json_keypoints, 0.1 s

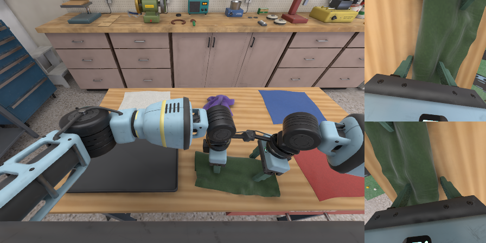R 376 -256 882, 0 13 -99, 98 -19 -2, 74. L 400 -126 881, 0 -15 -99, -98 18 -2, 64. Base. Head 0 49. Camera 169 0 1357, 66 0 -75, 0 -100 0
{"right": {"points": [375.3, -272.1, 1000.7, 329.7, -247.0, 882.8, 421.9, -265.2, 880.8]}, "left": {"points": [400.2, -107.6, 999.2, 358.7, -118.6, 879.6, 441.0, -133.4, 881.7]}, "base": [0.0, 0.0, 0.000], "head": [-0.001, 0.849]}

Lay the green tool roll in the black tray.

{"right": {"points": [375.6, -272.1, 997.7, 329.8, -247.1, 879.9, 421.9, -265.2, 877.7]}, "left": {"points": [400.2, -107.6, 998.5, 358.6, -118.6, 878.9, 440.9, -133.4, 881.0]}}
